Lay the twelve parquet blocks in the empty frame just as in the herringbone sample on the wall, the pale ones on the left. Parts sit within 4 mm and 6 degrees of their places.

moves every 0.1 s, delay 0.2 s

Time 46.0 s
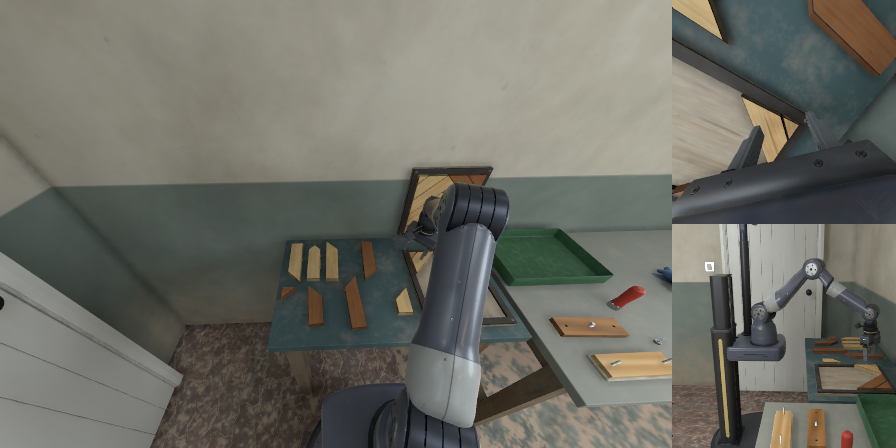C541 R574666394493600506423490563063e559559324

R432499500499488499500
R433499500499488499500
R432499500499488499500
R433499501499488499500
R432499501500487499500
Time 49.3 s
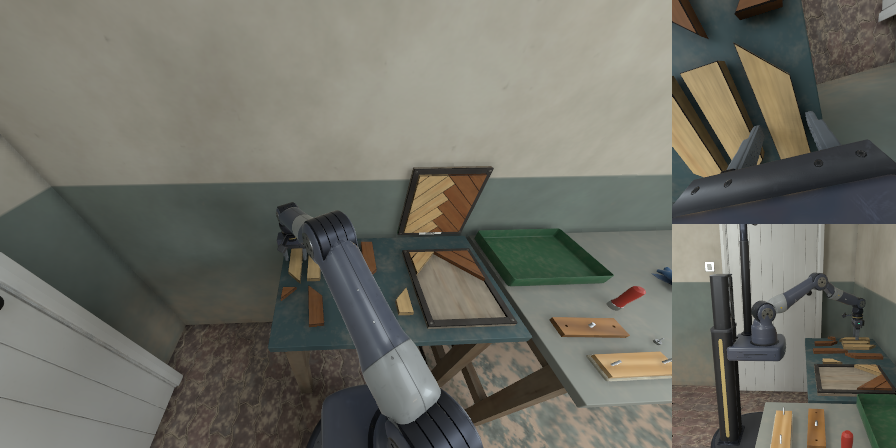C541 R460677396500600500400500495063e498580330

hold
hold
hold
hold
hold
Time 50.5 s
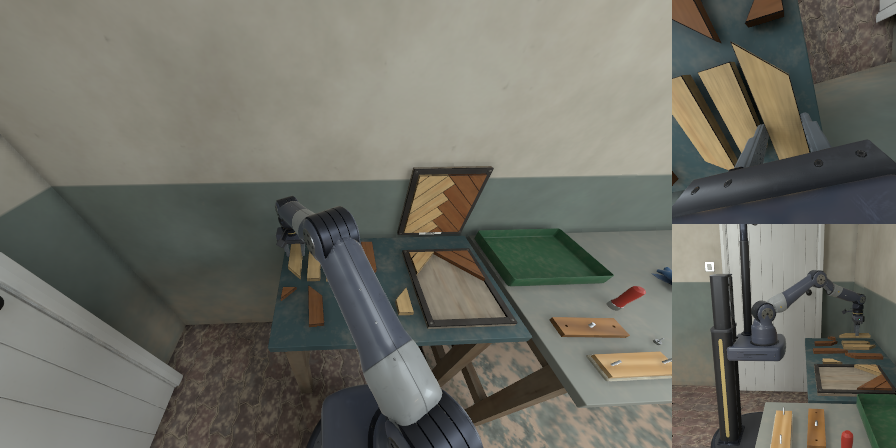C541 R461669396500600500400500496049e500575328

R556495493500509500500
R564497492500511500500
R567498492500512500500
R567499492499512499500
R567499492499511499500
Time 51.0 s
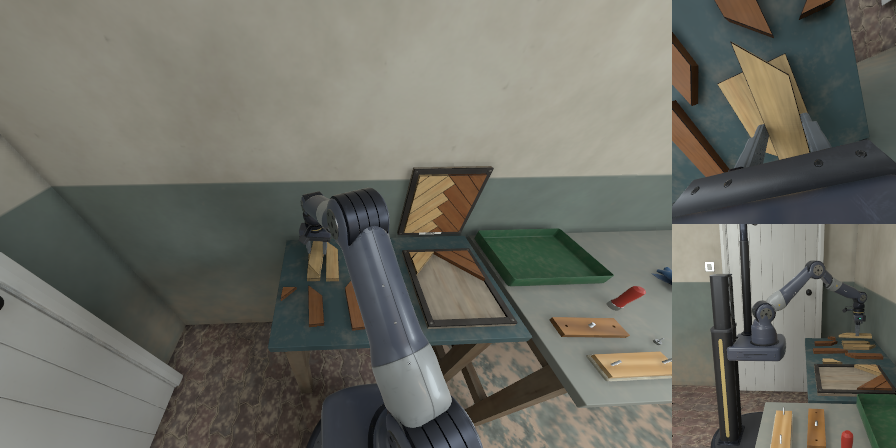C541 R486664393500600500401500511049e513562325

R568499492500511500500
R568499491500511500500
R566498491500511499500
R567498492500512499500
R566499492500511500500
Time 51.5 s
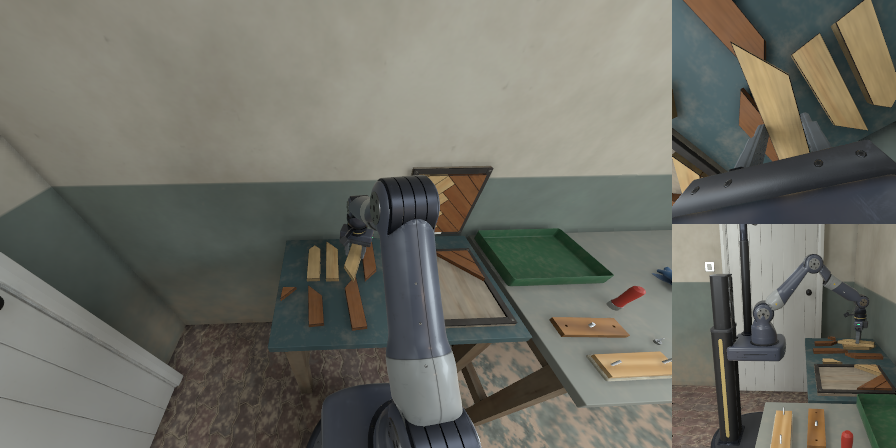C541 R522664389500600500405500532049e531554322

R566499492500511500500
R567499492500512499500
R566499492500511499500
R565500492500511499500
R562502492500511500500
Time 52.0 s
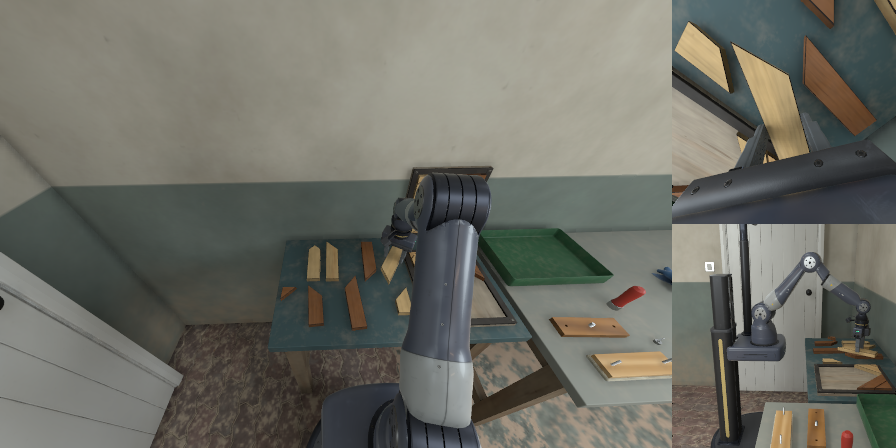C541 R559664385500600500415500552049e549552320

R556505493500509500500
R541507495500507499500
R527508496500505499500
R514506498
R504504499
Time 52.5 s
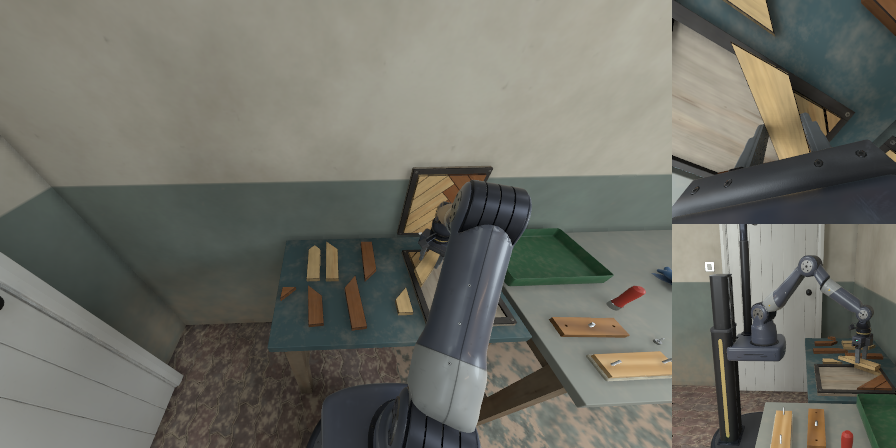C541 R590666382500600499426500567049e564556319

R500502500
hold
R500500499
hold
hold
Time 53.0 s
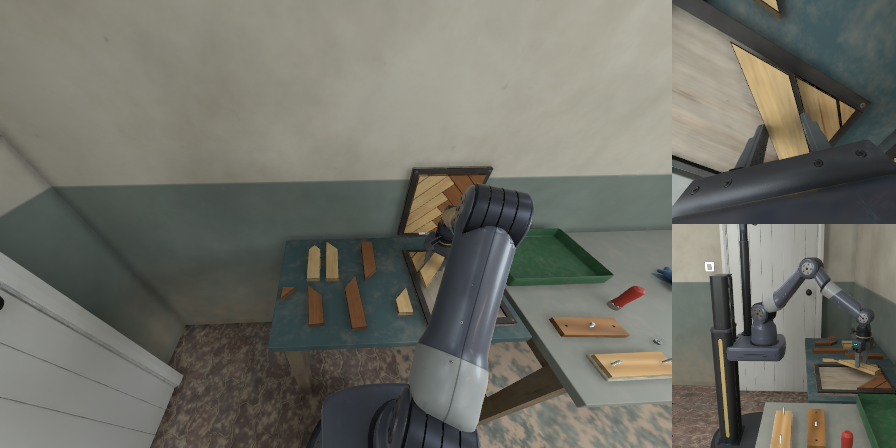C541 R594669381500600499427501568049e567558320

hold
hold
R499499499
R498499499
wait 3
R500500499
R500502500
R500504500
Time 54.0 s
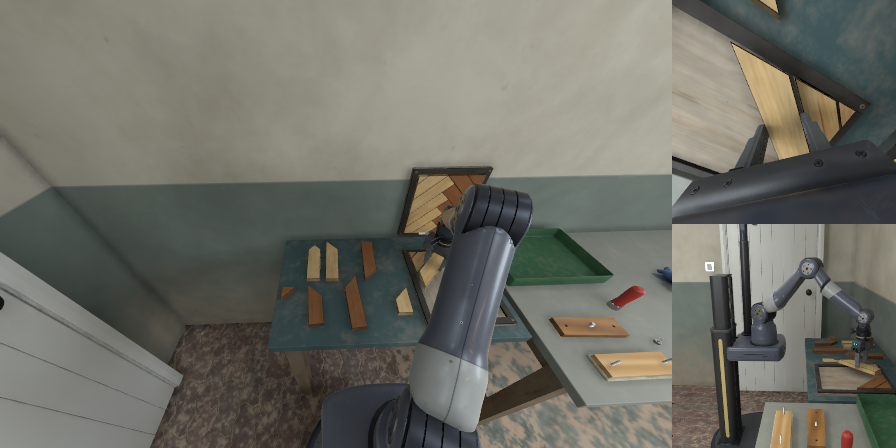C541 R593669381500600499427501568049e566558320

R500505500
R500505499
R500505499
R500505499501500501500
R499504501502500502500
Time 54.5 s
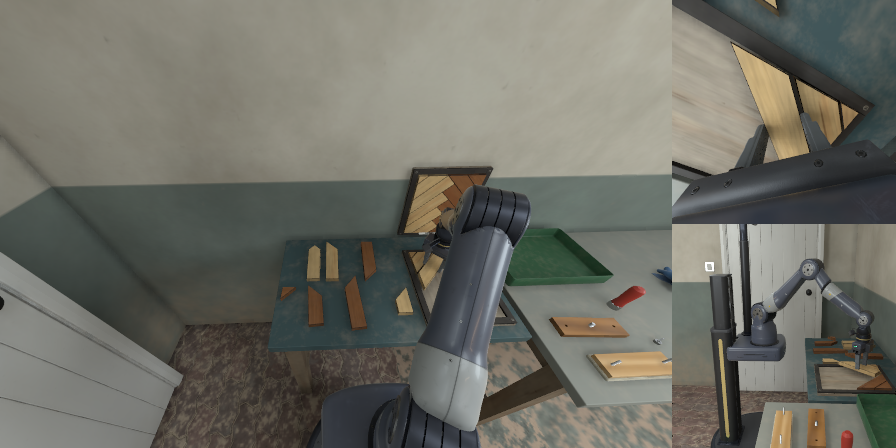C541 R593672382500600499427501568049e567560321

R499503503503500504500
R498502504504500505500
R498501504505500504500
R498500503503500503500
hold
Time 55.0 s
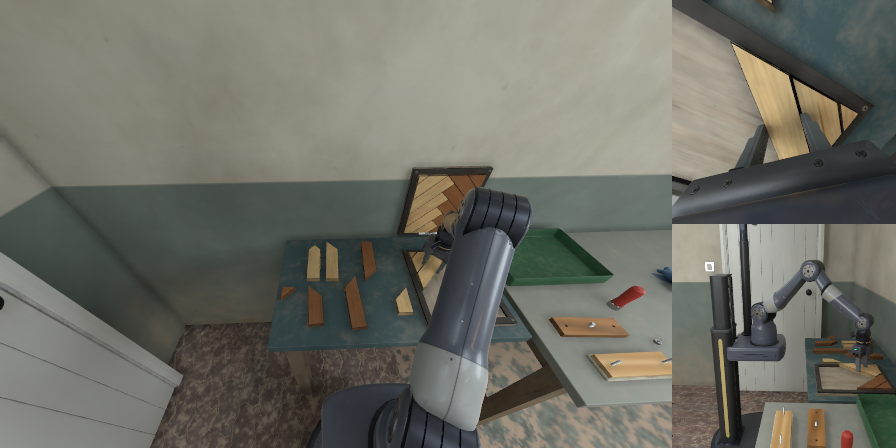C541 R593674383495600503427494568049e569561322

hold
R500499499500500500500
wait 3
R499499500500500500511
hold
hold
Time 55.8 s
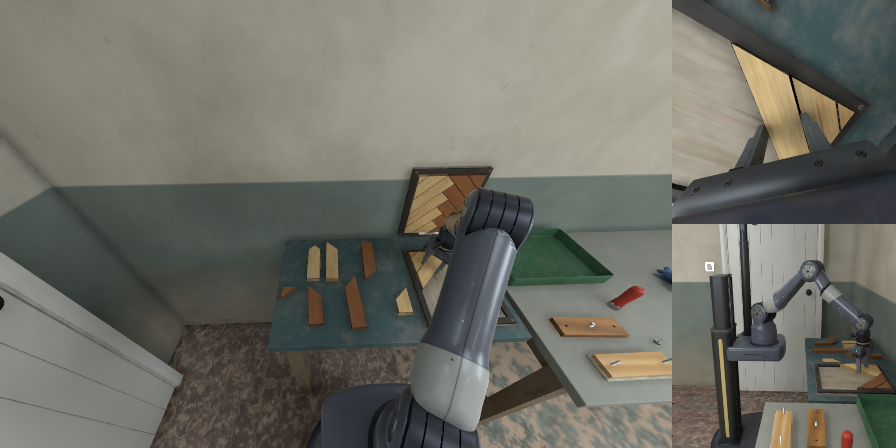C541 R593674384493600506427491568049e569561322

hold
R500499499
R500491498
R500482499500501500500
R495480500500507500503
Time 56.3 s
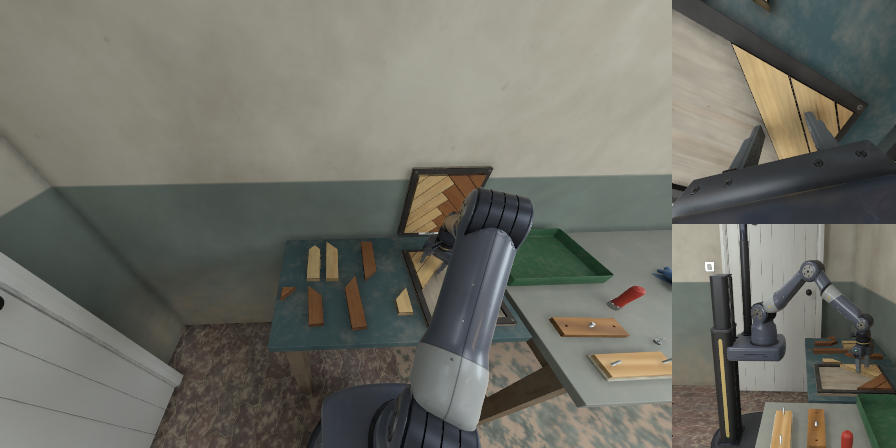C541 R593674384493600506427491568060e569561322

R487483502500515500500
R477488505499526499500
R469493508499536499500
R463497510498543499500
R460499510498548499500
